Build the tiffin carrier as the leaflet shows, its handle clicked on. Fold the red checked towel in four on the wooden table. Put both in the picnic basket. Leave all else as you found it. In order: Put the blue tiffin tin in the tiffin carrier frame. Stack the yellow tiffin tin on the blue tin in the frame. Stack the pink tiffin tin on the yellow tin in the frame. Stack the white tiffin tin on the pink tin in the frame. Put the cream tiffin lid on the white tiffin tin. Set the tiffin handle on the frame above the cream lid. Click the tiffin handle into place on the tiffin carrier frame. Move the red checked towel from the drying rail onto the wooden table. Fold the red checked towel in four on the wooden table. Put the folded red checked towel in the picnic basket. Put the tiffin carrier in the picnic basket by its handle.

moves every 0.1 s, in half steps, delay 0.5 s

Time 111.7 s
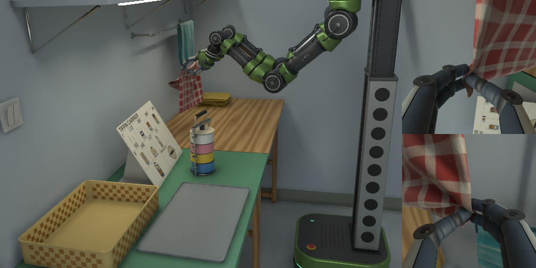C520 R493607838412542523459409511000t500495643i512507645m488507645e608612819 L478607780413543523541591489000t500503643i512492646m488491646e586611735

R579582484497500493500 L581582478497500493500
R593566481498500496500 L590564475
R599554478 L598552473499500497500
R602550478 L599550471
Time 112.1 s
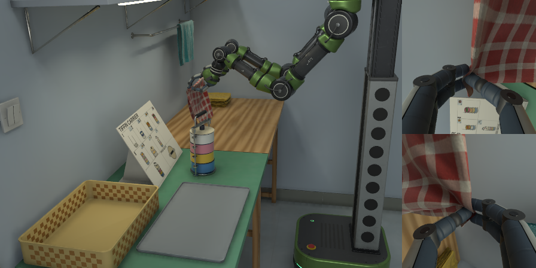C520 R500627837416549522452413513000t500495643i512507645m488507645e615619818 L484627779416549522548587488000t500503643i512492646m488491646e592617732

R601552477499500497500 L599552471499500497500
R598558477 L598560473499500497500
R596566476499500494500 L597566474499500494500
R596574476499500494500 L597572474
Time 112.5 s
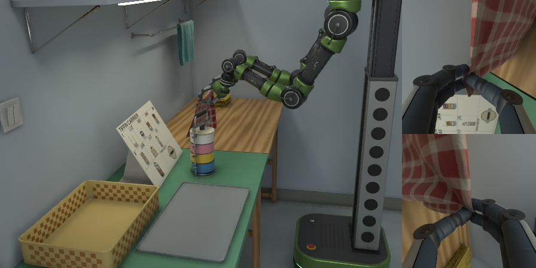C520 R513641835418553521449415514000t500495643i512507645m488507645e628627816 L498641775418553522551585486000t500503643i512492646m488491646e604626727

R596576476499500494500 L595576473499500494500
R596578476499500494500 L594578475499500494500
R596578476499500494500 L594578475499500494500
R593580477499500494500 L594578475499500494500
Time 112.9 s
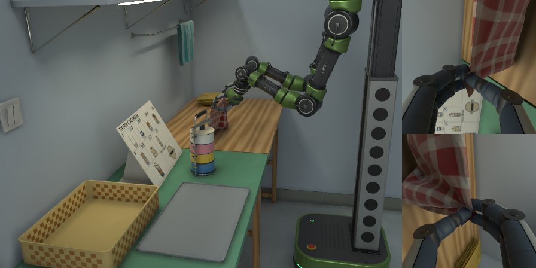C520 R532652830419554521448416514000t500495643i512507645m488507645e650635813 L517652770419554522553584486000t500503643i512492646m488491646e623635718

R593580477499500494500 L594580475497500493500
R593578477497500493500 L592578476498500492500
R591574477497500493500 L589574476
R578562481497500493500 L578562479500500493500
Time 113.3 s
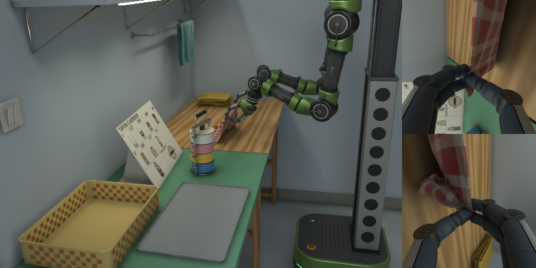C520 R548665826420557521445418514000t500495643i512507645m488507645e667638811 L533665766421557521555582486000t500503643i512492646m488491646e637638709

R565548484498500492500 L566548483498500492500
R554534487498500492500 L554534487498500492500
R544524488498500489500 L545524489497500491500
R530514493t500505496i500496497m500496497 L531514492498500492500t500495496i500506496m500505496
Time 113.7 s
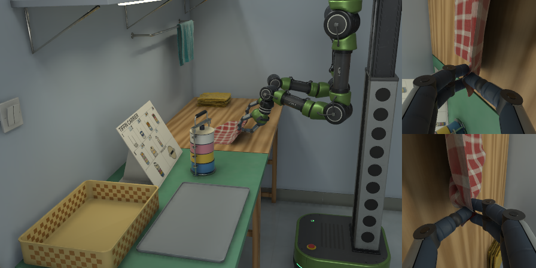C520 R564679821423560520442420516000t500495643i512507645m488507645e683638811 L549679762423560520558580485000t500503643i512492646m488491646e649638701

R517506496t500486502i500513501m500513501 Lt500515501i500488500m500489500
Rt500472503i500524502m500524502 L507502497t500529503i500477501m500477501
R503500499t500470503i500526502m500526502 Lt500532503i500475501m500475501
Rt500481501i500517501m500517500 Lt500520501i500483500m500483500
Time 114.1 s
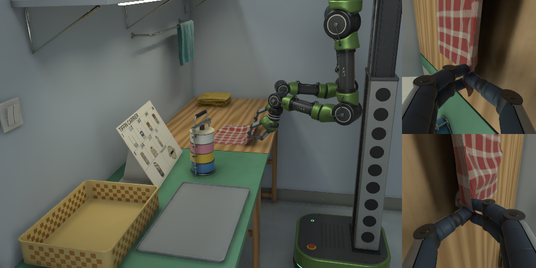C520 R574686819426564520438423516000t500495643i512507645m488507645e691637811 L559686759426564520562577484000t500503643i512492646m488491646e655637695

Ri500507500 Lt500508500i500493500m500493500
Rm500502500
Rt500496500 Lt500503500
Lt500504501
